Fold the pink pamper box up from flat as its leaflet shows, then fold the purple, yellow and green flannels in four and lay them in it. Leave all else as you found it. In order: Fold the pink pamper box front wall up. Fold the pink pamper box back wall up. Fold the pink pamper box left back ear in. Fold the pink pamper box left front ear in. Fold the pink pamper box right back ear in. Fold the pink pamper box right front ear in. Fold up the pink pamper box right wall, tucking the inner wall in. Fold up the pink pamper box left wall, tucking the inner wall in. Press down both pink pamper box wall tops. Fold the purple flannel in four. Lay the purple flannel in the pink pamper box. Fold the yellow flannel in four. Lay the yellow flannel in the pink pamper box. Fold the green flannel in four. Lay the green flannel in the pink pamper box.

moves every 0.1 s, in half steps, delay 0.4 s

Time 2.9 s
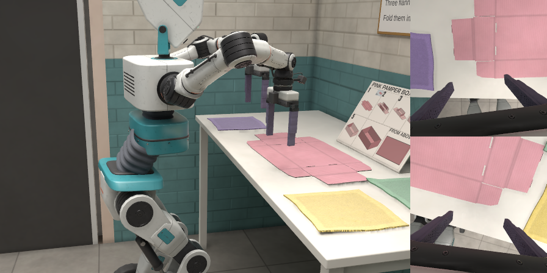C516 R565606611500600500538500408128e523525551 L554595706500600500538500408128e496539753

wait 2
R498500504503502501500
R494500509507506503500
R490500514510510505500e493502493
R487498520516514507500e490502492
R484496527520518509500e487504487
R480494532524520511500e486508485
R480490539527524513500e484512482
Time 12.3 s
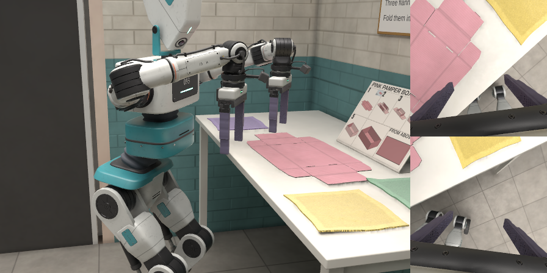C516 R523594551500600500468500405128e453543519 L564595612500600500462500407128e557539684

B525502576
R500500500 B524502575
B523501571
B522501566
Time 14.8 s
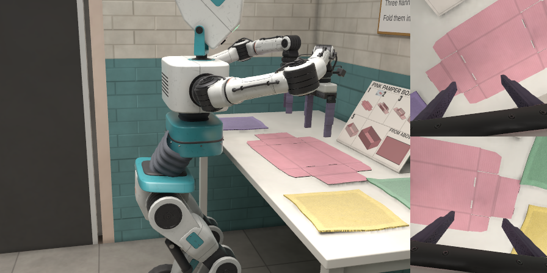C516 R599602620500600500528500404120e568544552 L582596687501600500483500401107e541541749

R512532542 L450530499501536502500
R512534542500502500495 L454534494501534502494
R511534540e517506534 L458538489501534502500
R510534539e515508531 L461542487500536500495
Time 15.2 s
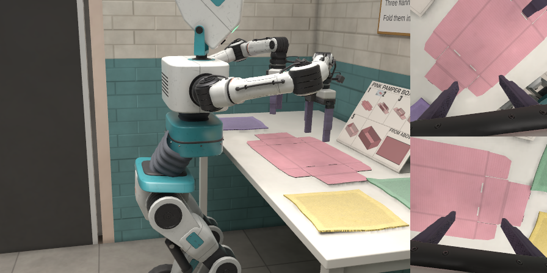C516 R601609628500600500528500404115e573546559 L570599689501600500457500410097e537543756

R510538534e514512529 L463542486498536501500
R506542529502500499495 L464540487499536503495
R505542523 L465538486500536500500
R502542518 L467536485500536500495
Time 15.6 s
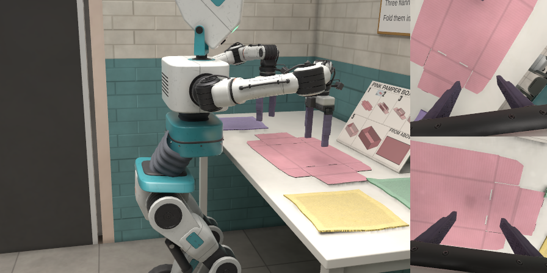C516 R603616637499600500528500404110e577548568 L561608687501600500434501425086e537547758

R500540512 L471534488500534500500
R498540508500500500495 L472534489500534500494
R498536504 L473530491500536500500
R498530504 L479524492500534500500
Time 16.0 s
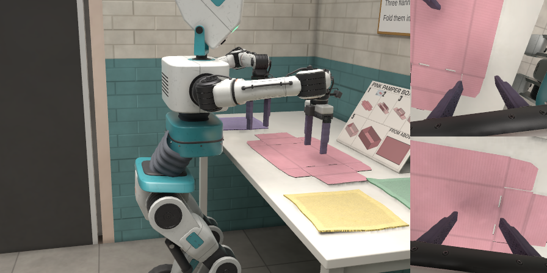C516 R604625642500600500528500404105e579551572 L554615684500600500418500443076e538551758

R499516503 L488514496500520500500
R500506500
hold
hold
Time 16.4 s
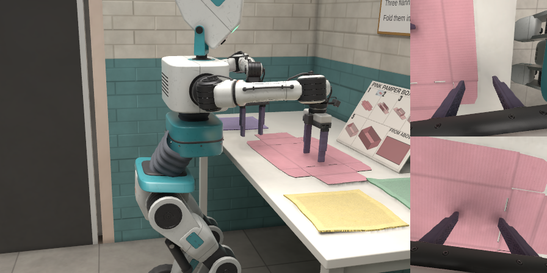C516 R604633644500600500527500404100e580555574 L548622682500600500405500468070e540555757

R500502500
R500504500
R500506500
R500508500
hold
